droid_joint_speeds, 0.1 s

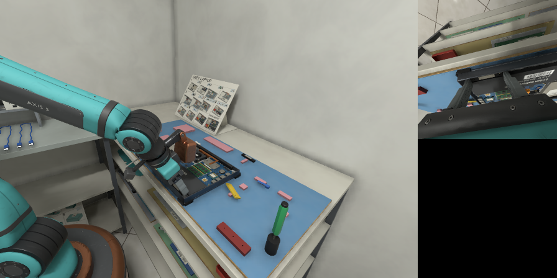R joints 26 -19 132 20 48 -48, 489 -143 41, 42 8 -90, -19 98 -1, 69. Camera 328 -593 431, 46 78 -43, 87 -49 5

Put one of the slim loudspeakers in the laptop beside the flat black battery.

[0.03, 0.00, 0.04, 0.10, -0.08, -0.10, 0.24]
